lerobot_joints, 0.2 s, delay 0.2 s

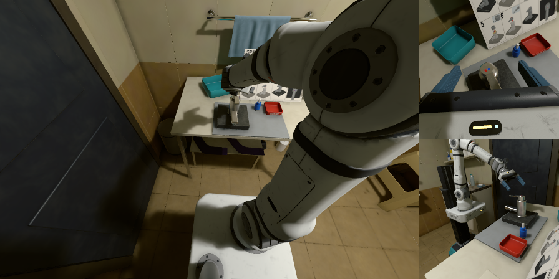R joints -17 3 123 -79 27 -75, 595 56 243, 76 -24 -60, -35 -93 -8, 110. Torso joints 379. Base. Camera -3 155 622, 59 4 -80, 7 -100 0
{"j1.pos": -16.6, "j2.pos": 3.2, "j3.pos": 123.2, "j4.pos": -78.7, "j5.pos": 27.0, "j6.pos": -74.6, "grip.pos": 100, "t1.pos": 379.4, "forward.pos": 0.0, "left.pos": 0.0, "turn_left.pos": 0.0}

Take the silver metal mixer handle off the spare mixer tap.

{"j1.pos": -19.0, "j2.pos": 3.0, "j3.pos": 123.9, "j4.pos": -83.8, "j5.pos": 25.2, "j6.pos": -76.8, "grip.pos": 100, "t1.pos": 379.4, "forward.pos": 0.0, "left.pos": 0.0, "turn_left.pos": 0.0}
